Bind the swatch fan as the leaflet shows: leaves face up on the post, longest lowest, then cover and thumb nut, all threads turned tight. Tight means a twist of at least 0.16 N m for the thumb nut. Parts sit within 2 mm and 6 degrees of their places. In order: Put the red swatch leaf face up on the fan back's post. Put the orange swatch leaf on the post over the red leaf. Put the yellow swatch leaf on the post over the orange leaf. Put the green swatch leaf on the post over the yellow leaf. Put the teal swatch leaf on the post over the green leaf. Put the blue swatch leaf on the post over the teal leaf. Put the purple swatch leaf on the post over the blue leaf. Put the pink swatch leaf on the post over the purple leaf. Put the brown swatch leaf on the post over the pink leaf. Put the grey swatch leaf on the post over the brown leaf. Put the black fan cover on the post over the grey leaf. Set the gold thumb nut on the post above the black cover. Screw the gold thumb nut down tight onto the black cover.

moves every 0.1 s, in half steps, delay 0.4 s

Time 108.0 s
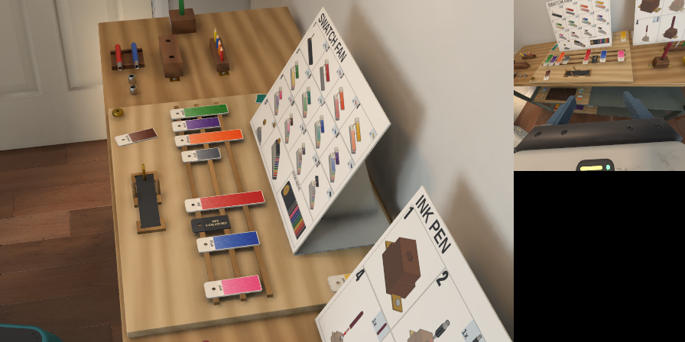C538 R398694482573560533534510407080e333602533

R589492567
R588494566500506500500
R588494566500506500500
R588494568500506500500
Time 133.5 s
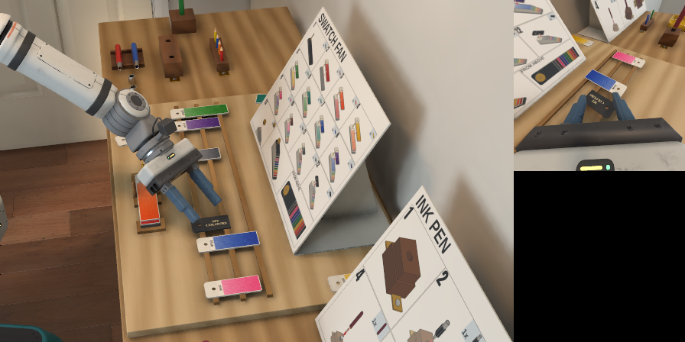C538 R480740521567557453442500418049e363656553

R592500433500460500500
R596498435499460498500
R600498441500462500500
R602500450501464502500
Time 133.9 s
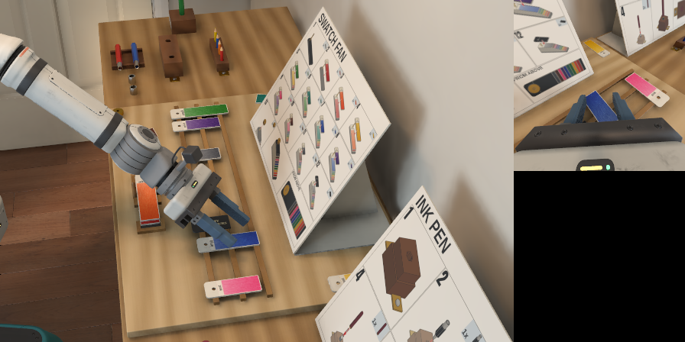C538 R496741508578557474469500405049e374662542

R598504462501468504500
R596506474499470506500
R585506483499476506500
R570506489499482506500
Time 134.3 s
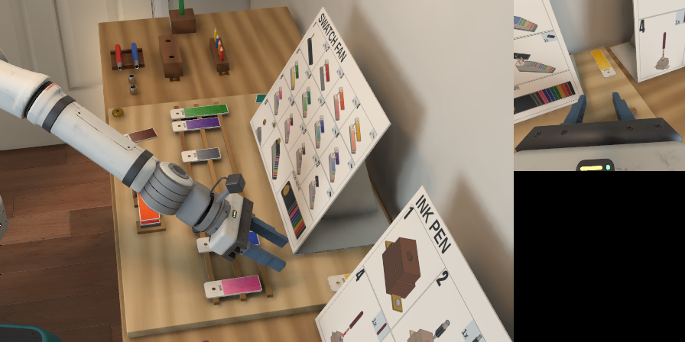C538 R516741495582557496495500400049e390677529

R544504494499488503500
R523502499
R509500499
R504498499500498500500
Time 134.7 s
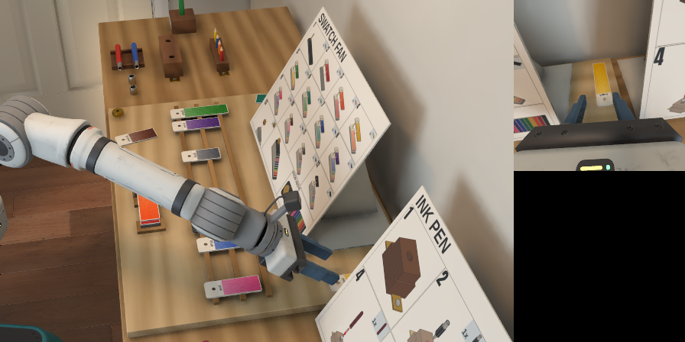C538 R533741490579561511514500401049e402695521

R503500498500498500500
R502500499
hold
hold
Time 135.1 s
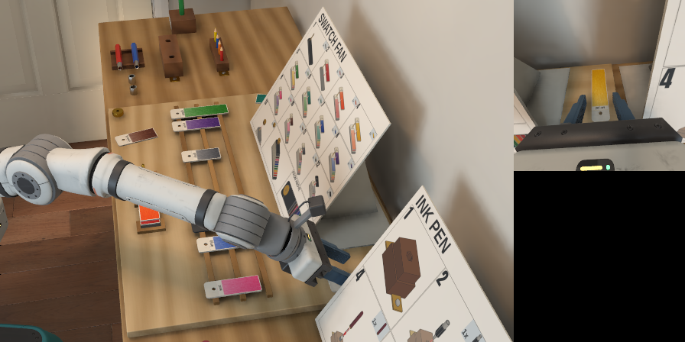C538 R539742489577562515519500402049e410710518

hold
hold
R501508502500502500500
R502516503
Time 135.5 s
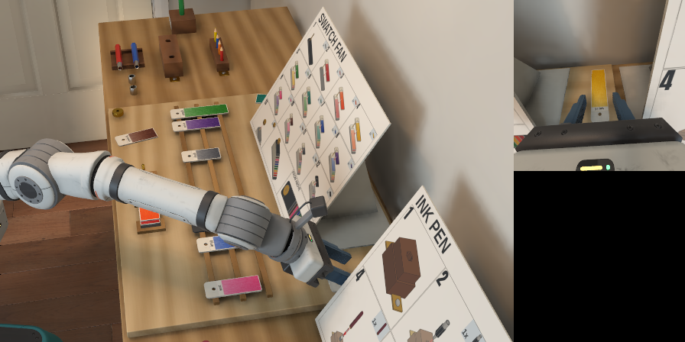C538 R540742489577562516520500402049e410711518

R502520503500502500500
R503518501
R501516502
R501512502
hold
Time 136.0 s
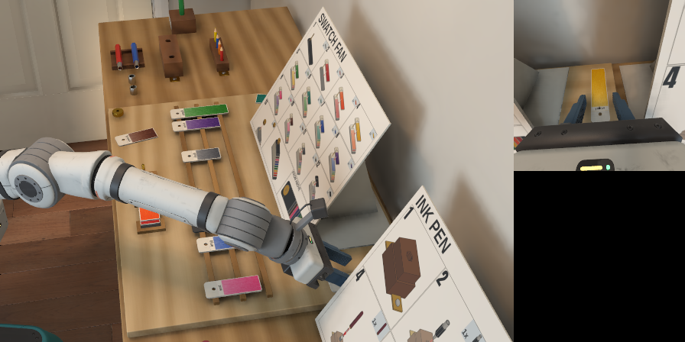C538 R540744489577562515519500402049e410710518

R500506500
hold
R500506500500500500476
hold
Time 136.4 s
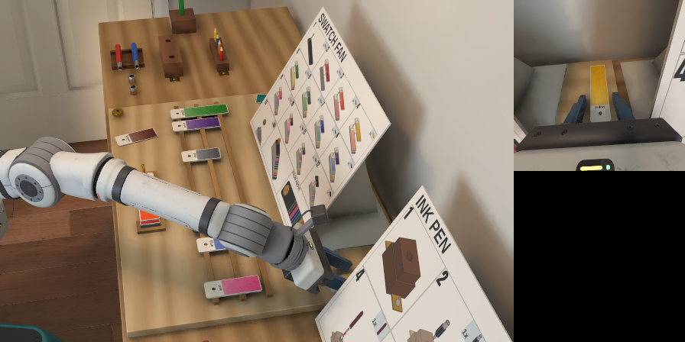C538 R540747489577562515518500402049e410710519

hold
hold
hold
hold
hold
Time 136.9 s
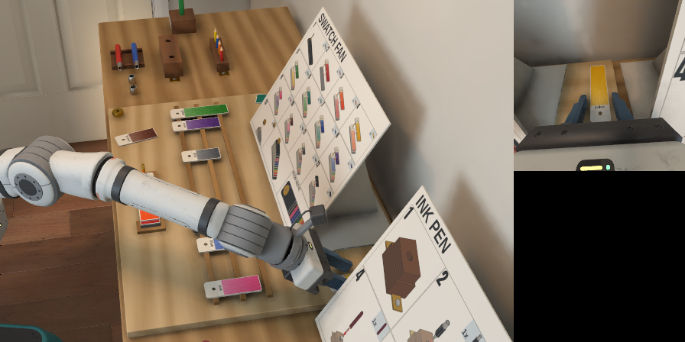C538 R540747489578561514518500402037e410710519

hold
R500492500
R496480501
R475468505501506502500
R446464510500512500500
R424468513502514499500
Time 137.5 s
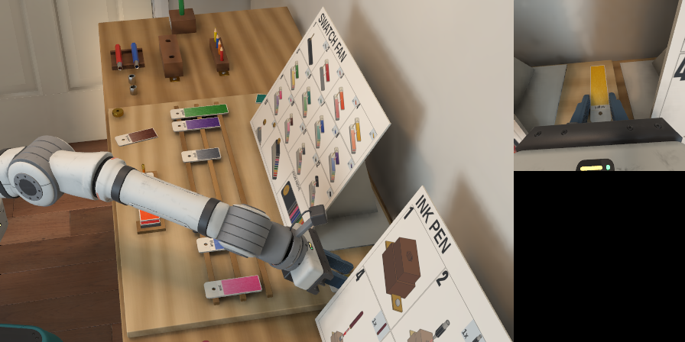C538 R540747489578561514518500402035e410710519

R409480516501518497500
R399490518501522497500
R390492524501524497500
R392496525501526497500
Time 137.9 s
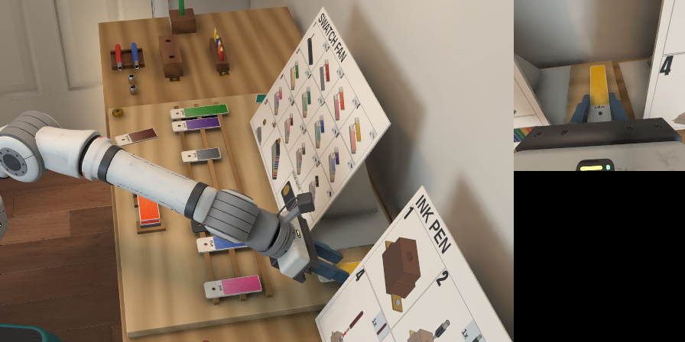C538 R531740491579561510512500401035e401692523

R397500529501528497500
R397502537502532499500
R401504546501534502500
R405504555501534504500
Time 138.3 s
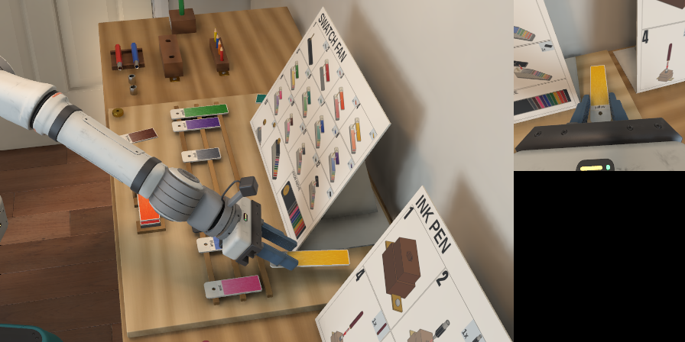C538 R512738495581558498497500400035e387674529

R413506564501536502500
R421506566500536500500
R430502564500538500500
R440498561503538501500
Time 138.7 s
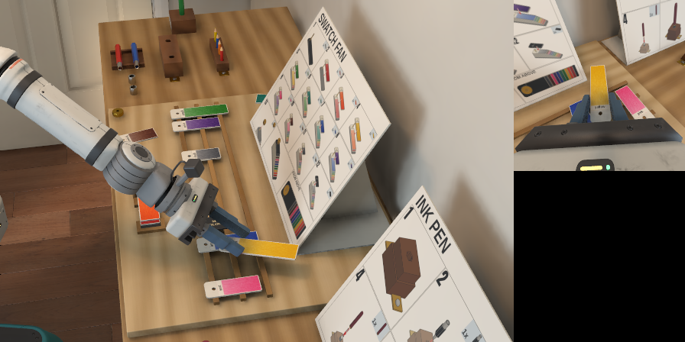C538 R491738503579558479474501403035e369660540

R447492558504538502500
R453488556503538505500
R456484556503540505500
R459482557502540503500
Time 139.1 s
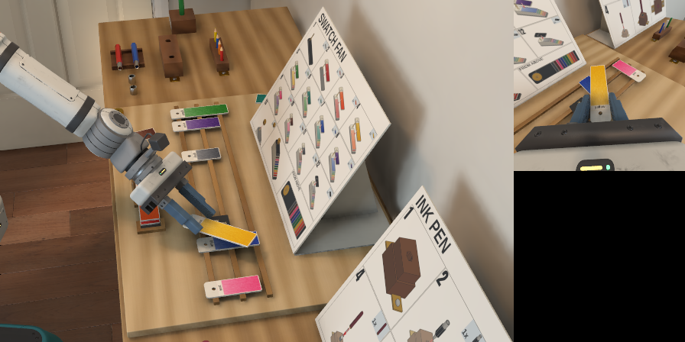C538 R473737518570558457447501415035e355653552

R461480556502538503500
R461482556501538502500
R459484557503540501500
R460488559503540501500
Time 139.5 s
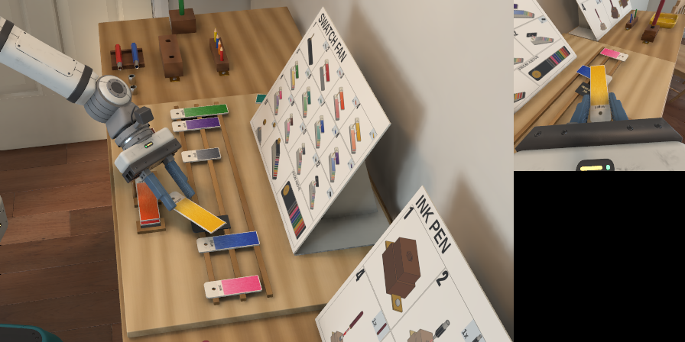C538 R463734529553560440425500433035e351652558

R459490557501540502500
R461496556500538500500
R466504550500534500500
R475510539500526500500
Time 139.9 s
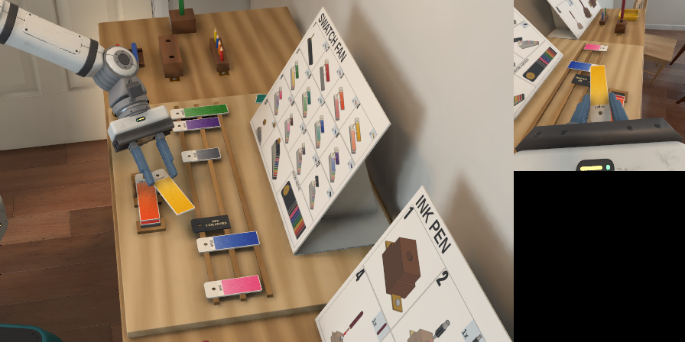C538 R453731540535561429410500456035e352653562

R485514525500516500500
R495514513500508500500
R499512503500504500500
R503510501
